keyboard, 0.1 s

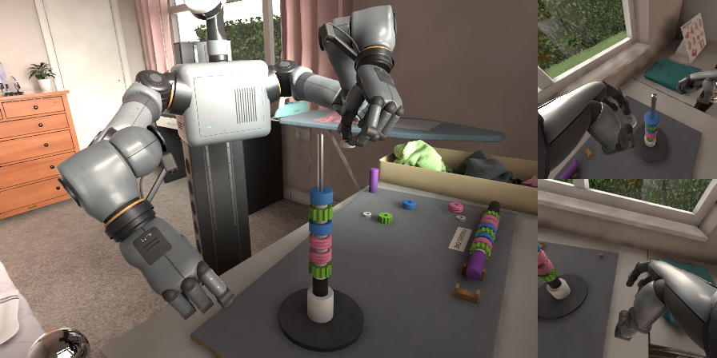R -101 317 404, 28 91 31, 60 9 -80, 30, tips 17 14 108, 27 78 109, 6 44 74, -13 40 67. L 129 149 559, -42 91 -5, -32 -9 94, 8, tips 16 -28 108, 25 -61 110, 6 -45 63, -14 -43 56. Base. Camera 489, -2 34 94, 100 5 0

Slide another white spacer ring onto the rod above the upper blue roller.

L> a7 r10 s8 x8
